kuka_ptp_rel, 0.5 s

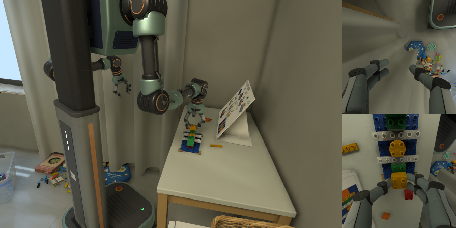R joints -8 9 104 13 -89 -118, 396 -261 69, 11 8 -99, -50 86 1, 25, tips 0 -21 145, 12 22 146, -12 22 147. L joints -30 8 130 0 -80 -1, 333 278 135, 34 9 -94, -94 13 -33, 43, tips 0 31 145, 12 -30 147, -12 -30 147. Torso joints 790. Base. Camera -462 -802 569, 71 58 -40, 66 -75 6

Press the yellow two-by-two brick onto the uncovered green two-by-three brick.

R: PTP_REL {A1 -0.16, A2 -0.27, A3 -1.24, A4 -0.25, A5 1.34, A6 -0.34}
R: GRIP(10.3)
R: SET_middle({middle_x 0.0, middle_y -1.0, middle_z -1.0})
L: PTP_REL {A1 0.05, A2 -0.05, A3 0.00, A4 -0.04, A5 -0.06, A6 -0.04}
